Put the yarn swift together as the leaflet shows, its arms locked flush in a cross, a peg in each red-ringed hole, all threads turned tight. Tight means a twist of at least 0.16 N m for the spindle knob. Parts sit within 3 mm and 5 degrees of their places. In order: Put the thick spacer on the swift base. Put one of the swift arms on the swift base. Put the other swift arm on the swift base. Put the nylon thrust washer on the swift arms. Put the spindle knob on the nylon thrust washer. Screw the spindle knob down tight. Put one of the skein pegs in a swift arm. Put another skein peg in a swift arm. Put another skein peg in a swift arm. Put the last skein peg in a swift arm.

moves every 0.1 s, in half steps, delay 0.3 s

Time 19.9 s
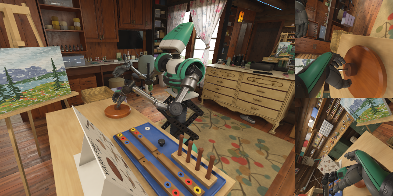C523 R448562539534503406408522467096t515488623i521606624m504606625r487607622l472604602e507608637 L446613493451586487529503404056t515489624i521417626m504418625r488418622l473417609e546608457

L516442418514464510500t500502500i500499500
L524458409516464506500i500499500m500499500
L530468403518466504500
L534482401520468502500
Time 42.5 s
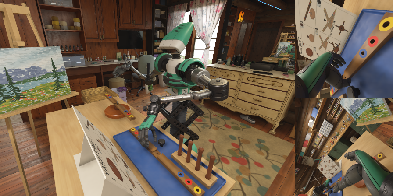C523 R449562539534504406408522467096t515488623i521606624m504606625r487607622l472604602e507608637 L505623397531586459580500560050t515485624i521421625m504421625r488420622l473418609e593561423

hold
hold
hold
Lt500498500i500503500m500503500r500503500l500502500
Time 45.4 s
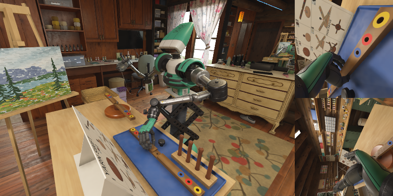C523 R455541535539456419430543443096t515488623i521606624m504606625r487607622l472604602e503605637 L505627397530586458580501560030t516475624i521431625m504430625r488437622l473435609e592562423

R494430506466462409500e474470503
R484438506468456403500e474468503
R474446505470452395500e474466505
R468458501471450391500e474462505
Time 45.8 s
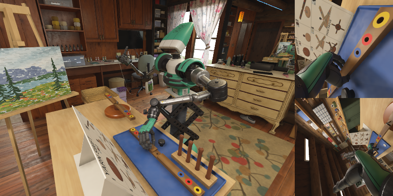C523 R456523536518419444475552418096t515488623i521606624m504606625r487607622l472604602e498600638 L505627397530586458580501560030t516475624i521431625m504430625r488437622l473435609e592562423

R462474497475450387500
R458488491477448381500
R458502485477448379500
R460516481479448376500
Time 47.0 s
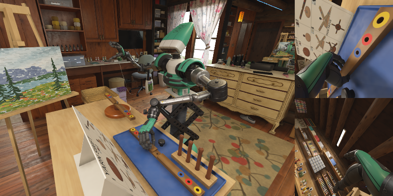C523 R434527528434522428517411457096t515488623i521606624m504606625r487607622l472604602e488578643 L505627397530586458580501560030t516475624i521431625m504430625r488437622l473435609e592562423

R524546495492488398500e500468512
R526542497496492406500e500474510
R528536499498494414500e500476506
R528532501498496422500e500480506
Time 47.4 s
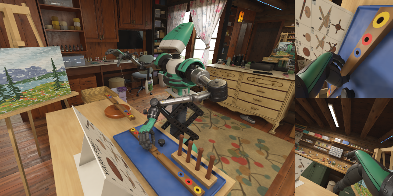C523 R439539525478552417450421464096t515488623i521606624m504606625r487607622l472604602e487572645 L505627397530586458580501560030t516475624i521431625m504430625r488437622l473435609e592562423

R526528503498498430500e500482504
R522524503501500440500e500484504
R520518504503500452500e500486504
R518514504503500462500e500490504
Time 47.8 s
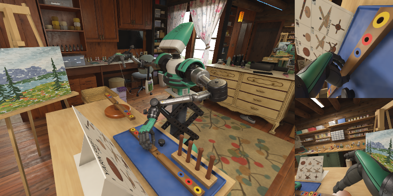C523 R446546525514551415415463463096t515488623i521606624m504606625r487607622l472604602e488568647 L505627397530586458580501560030t516475624i521431625m504430625r488437622l473435609e592562423

R512512504501500472500
R508508502502500482500
hold
R502502500500500498500
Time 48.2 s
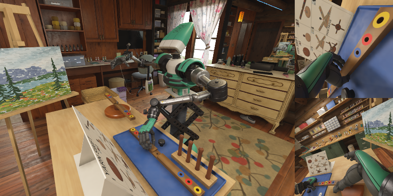C523 R451549526530544415407494464096t515488623i521606624m504606625r487607622l472604602e488565648 L505627397530586458580501560030t516475624i521431625m504430625r488437622l473435609e592562423

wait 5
R500504500
hold
hold
hold
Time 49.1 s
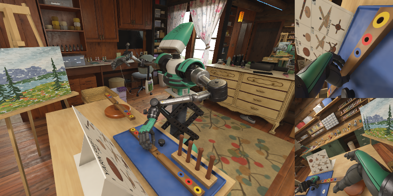C523 R452549526533542416407500464096t515488623i521606624m504606625r487607622l472604602e489565648 L505627397530586458580501560030t516475624i521431625m504430625r488437622l473435609e592562423

Rt500505501i500495501m500494500r500494500l500496502 L500492500498500498500
R498502500t500511501i500489501m500489500r500489500l500492504 L498478500496500498500
Rt500511501i500488501m500488500r500488500l500492504 L496456502494500502500
Rt500512500i500488500m500488500r500488500 L494442504492500510500t503474492i499516495
R502502502t500512500i500489500m500488500r500488500l501494503 L486432510493502522500t503473491i499517495
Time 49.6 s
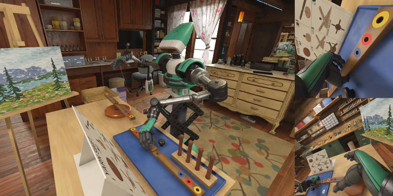C523 R452549526533542416407500464096t515491624i521602625m504603625r488603622l472602604e489565648 L506626397531585458580500560030t516475624i522431625m504430625r488437622l473435609e592562423

Rt500505500i500501500m500497500r500494500l501493503 L476430515495502532500t503471490i498518494m500511496
Rt500510500i500496500m500497500r500494500l500490502 L470426519495504536500m500509497
Rt500502500i500498500m500498500r500498500l500495501 L467422523497504538500
Rt500504500i500497500m500495500r500496500l500496500 L461416529501506536500
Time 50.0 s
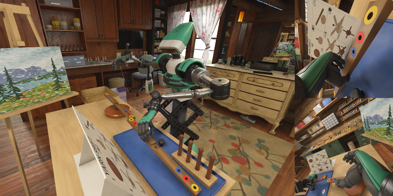C523 R452549526533542416407500464066t515506624i521587626m504588625r488588622l472594607e489565648 L503614398521586453580512559029t517475624i522430625m504432624r488437622l473435609e595560423

Ri500496500m500495500r500498500 L459410533505508532500
Rt500511499i500495500m500498500 L459406537507510528500t500472491m501508498
Rt500501500i500499500m500499500 L459406537509512522500
Rt500502500i500499500m500498500 L461406539512512516500
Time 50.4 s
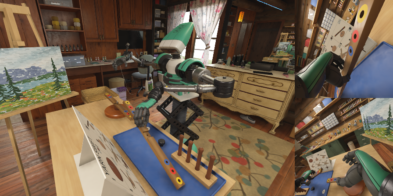C523 R452549526533542416407500464060t515510624i521586626m504585625r488584622l473586609e489565648 L494596403496588453576533556029t518475624i520430625m503433625r488437622l473435609e599558424

Rt500495500m500499500 L463406543516512514500e474486493
L465406545518514512500e470482493
L467406549518514512500e466482493
L471410553518514512500e462482493
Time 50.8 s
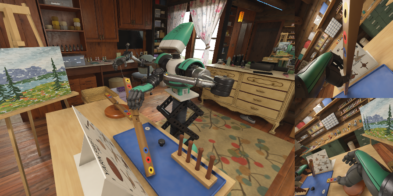C523 R452549526533542416407500464053t515514624i521583626m504582625r488583622l473585609e489565648 L485576412479590461575540553029t516475624i520430625m503433625r488437622l473435609e597556423

L471410555518514512500e462482495
L473412557520516514500e462478497
L475416563520516514500
L480420568520516514500
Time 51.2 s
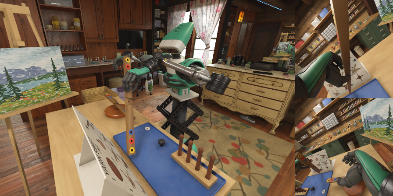C523 R452550526533542416407500464055t515512624i521582626m504582625r488583622l473585609e489565648 L478557423469592477577539551028t516475624i520430625m504433625r488437622l473435609e591553422

L480426572522518513500
L480430578524518515500
L480438582524518515500
L482448588524518515500t501472490i501520494
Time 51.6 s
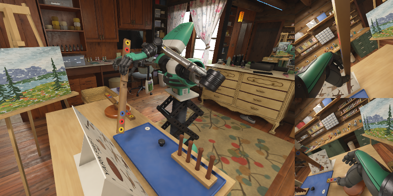C523 R452549526533542416407500464056t515512624i521582626m504582625r488583622l473585609e489565648 L473539438459591495579538547028t516475624i520430625m503433625r488437622l473435609e582549422

L484458594524520515500e470484507
L484472600526520513500e474486505
L484484600530520509500
L482498598532518505500t503473491m501510496
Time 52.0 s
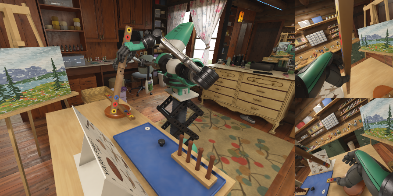C523 R452550526533542416407500464056t515512624i521582626m504582625r488583622l473585609e489565648 L469527454451586515581538544028t515475624i520430625m503432625r488437622l473435609e575546423

L482510592534516501500
L482520584534516495500
L484522576536514491500t505473491i498519495
L484526568536512489500
